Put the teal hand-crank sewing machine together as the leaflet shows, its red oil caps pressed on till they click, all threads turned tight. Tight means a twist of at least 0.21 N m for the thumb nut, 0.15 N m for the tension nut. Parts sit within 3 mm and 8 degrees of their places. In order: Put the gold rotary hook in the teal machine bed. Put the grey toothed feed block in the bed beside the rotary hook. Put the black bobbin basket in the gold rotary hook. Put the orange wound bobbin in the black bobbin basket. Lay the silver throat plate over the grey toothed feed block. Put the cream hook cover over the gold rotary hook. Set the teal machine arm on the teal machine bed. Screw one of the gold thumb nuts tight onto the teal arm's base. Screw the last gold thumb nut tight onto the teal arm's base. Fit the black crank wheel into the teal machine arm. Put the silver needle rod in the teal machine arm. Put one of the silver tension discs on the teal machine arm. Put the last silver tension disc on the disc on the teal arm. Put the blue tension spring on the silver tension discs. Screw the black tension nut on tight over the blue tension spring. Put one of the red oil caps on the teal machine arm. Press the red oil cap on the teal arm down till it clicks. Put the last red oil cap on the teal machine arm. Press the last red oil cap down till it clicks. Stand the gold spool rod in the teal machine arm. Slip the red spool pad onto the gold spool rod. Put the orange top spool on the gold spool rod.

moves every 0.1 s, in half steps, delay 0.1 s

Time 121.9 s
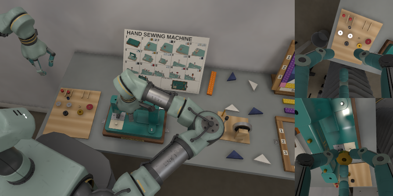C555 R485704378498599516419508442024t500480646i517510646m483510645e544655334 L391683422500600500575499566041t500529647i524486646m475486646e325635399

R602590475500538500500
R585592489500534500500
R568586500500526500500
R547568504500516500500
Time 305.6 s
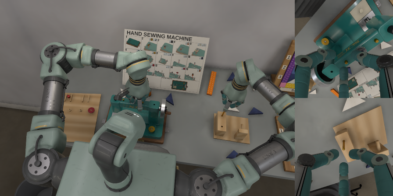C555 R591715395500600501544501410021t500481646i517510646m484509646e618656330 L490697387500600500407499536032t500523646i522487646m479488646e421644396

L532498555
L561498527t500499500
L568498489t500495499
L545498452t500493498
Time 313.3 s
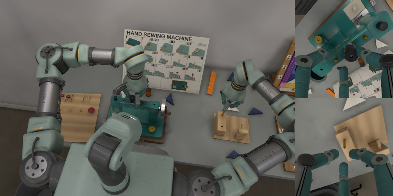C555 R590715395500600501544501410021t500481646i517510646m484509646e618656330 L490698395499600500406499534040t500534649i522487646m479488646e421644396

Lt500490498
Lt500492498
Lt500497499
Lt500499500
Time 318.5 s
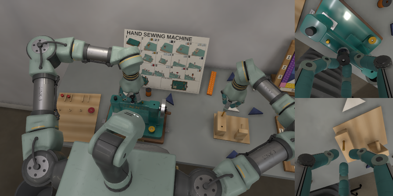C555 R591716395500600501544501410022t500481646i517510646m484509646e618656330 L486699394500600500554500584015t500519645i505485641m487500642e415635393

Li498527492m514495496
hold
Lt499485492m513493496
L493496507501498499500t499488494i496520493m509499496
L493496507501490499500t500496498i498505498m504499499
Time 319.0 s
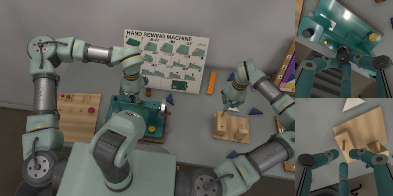C555 R591716395500600501544501410022t500481646i517510646m484509646e618656330 L486699393500600500559500581013t500517645i505485642m489500643e415634393

L493496507500482500500t500501500i501500500m499500500
L494498506500482500500t500502500i503500500m499499500
L494498503500482500500t500503500i504500500m499498499
L496498501500456500500
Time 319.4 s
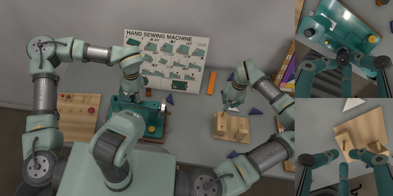C555 R591716395500600501544501410022t500481646i517510646m484509646e618656330 L486699394500600500553500585018t500519645i504482642m486499644e415634393

L497498500501422501500i503502501
L497498500501392501500t500499500i503502501
L499498499501376501500t500499500i502502501m503500499
L499498499500372500500i501502500m503501499
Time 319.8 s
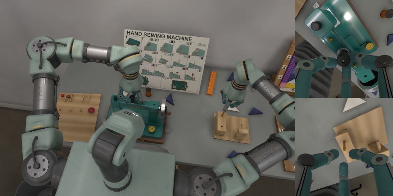C555 R591716395500600501544501410022t500481646i517510646m484509646e618656330 L485699394500600500523500597021t500520645i508482642m484497643e415636394

L499498499500370500500
L497498500500370500500m504503498
L496498499500370500500i499501499m504504498
L497498497501370499500i498501499
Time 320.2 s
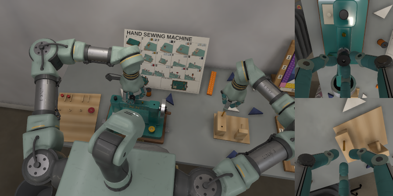C555 R591716395500600500544501410022t500481646i517510646m484509646e618656330 L486699394500600500456500590021t500520645i510483643m485496643e415639395

L497498497500376500500i498501499
L496498496500408500500i498500500m504504498
Lt500498499i499499500
hold
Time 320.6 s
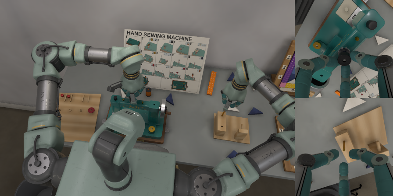C555 R591716395500600500544501410022t500481646i517510646m484509646e618656330 L486699395500600500410500544020t500521646i509484642m486496643e415643395

L496498496500494500500t500501500i508507504m498496502
Lt500502501i507508504m498493503
Li509505503
Lt500495498i497506497m507501497
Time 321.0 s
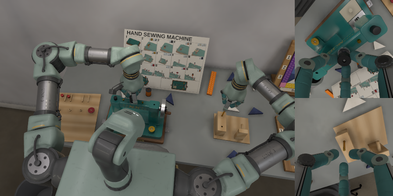C555 R591716395500600500544501410022t500481646i517510646m484509646e618656330 L486699395500600500406500535023t500522646i514488645m484494645e415643395

Lt500487495i487509492m516508492
Lt500483492i481511488m521512487
L497496497500506500500t500490496i489506495m512507494
L497496497500534500500i490506495
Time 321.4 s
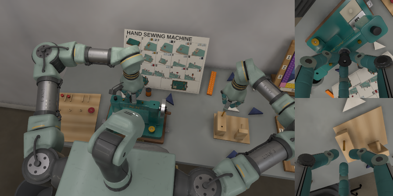C555 R591716395500600500544501410022t500481646i517510646m484509646e618656330 L486699394499600500406499535018t500519645i514492644m487492645e416643395

L497496497500568500500
L497496497500594500500i490507495
L499496499501608499500t500489496i490509494m513507493
L499496499500612500500t500487495i490512493m516506492
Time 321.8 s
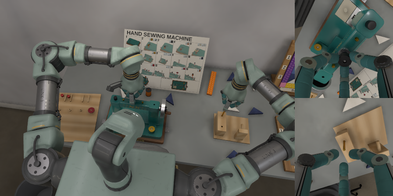C555 R591716395500600500544501410022t500481646i517510646m484509646e618656330 L485699394499600500423499564018t500520645i512489644m485495645e415641395

L499498499500614500500t500485493i489515491m519505490
L497496497500614500500t500488494i492517492m516501492
L494496497500614500500t500487493i491521490m517500491
L494496497500614500500t500486493i492524490m518498492
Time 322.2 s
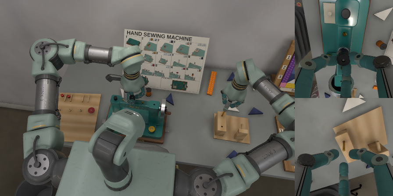C555 R591716395500600500544501410022t500481646i517510646m484509646e618656330 L486699395499600500466499594016t500518645i509485644m487499644e416638394

L492496497500614500500i494526490m518496492
L490496499500614500500t500488494i494528490m517493493
L490496501500608500500i495528490m517492494
L490496504500580500500
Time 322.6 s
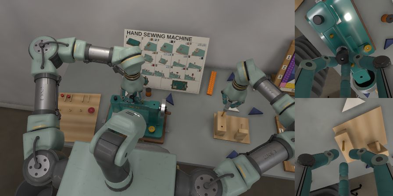C555 R591716395500600501544501410022t500481646i517510646m484509646e618656330 L487699394500600500527500596013t500517645i507485643m491498643e416635394

Lt499486493m514494495
Lt500487494i491517492m514505492
Li492516492m512511491
L490496510501500499500
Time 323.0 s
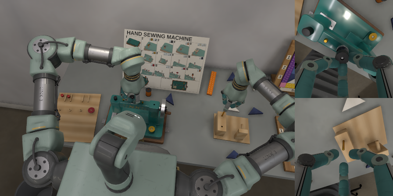C555 R591715395500600501544501410022t500481646i517510646m484509646e618656330 L486699393500600500558500581010t500516644i504486642m494494643e415634393

Li495516494m512510491
Lt500488495i497515495m511509493
Lt500491496i496507496m508507495
L493496510500488500500t500497499i500504499m503502499
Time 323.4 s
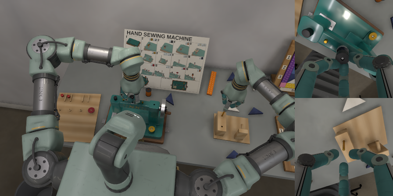C555 R591716395500600501544501410022t500481646i517510646m484509646e618656330 L486699393501600500559500581010t500517645i502486642m492496643e415634393

L493496510500480500500t500501500i501500500m500500499
L491498508500480500500t500502500i503500500m499499499
L493496507t500503500i504500500m498500499
L494490503501492501500t500503499i505501500m499500499
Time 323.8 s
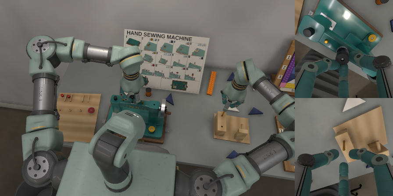C555 R591716395500600501544501410022t500481646i517510646m484509646e618656330 L486699394501600500554500584017t500519645i502483642m489493644e415634393

L496482501t500502501i514508505m496498502
L496472501t500496499i506513501m503502499
L492464503t500489496i496517496m512507494
L475464508t500485493i483516489m518511489
